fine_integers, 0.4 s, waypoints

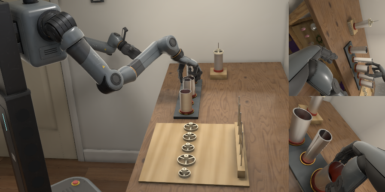R 646 -314 103, -2 -1 -100, 93 -38 -1, 51, tips 17 9 124, 26 76 125, 6 78 125, -14 42 56. L 632 95 137, -33 -94 3, -68 26 68, 96, tips 17 13 122, 29 -106 123, 6 -107 125, -18 -107 121. Base. Camera -513 -1656 821, 50 76 -41, 81 -58 -8
64575,-31352,10312,-26072,-17486,282,5141,1698,908,12361,2620,7615,12466,560,7783,12464,-1353,4243,5613,63234,9506,13680,13007,-8498,3764,9600,1688,1264,12196,2906,-10598,12349,560,-10690,12459,-1799,-10703,12099,0,0,0

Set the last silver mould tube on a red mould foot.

64573,-31360,10137,-26048,-17477,87,5047,1697,798,12365,2621,7723,12477,560,7890,12468,-1340,4247,5605,63213,9528,13676,13056,-8527,3763,9600,1685,1264,12196,2906,-10597,12349,560,-10689,12459,-1799,-10703,12099,1,-6,0
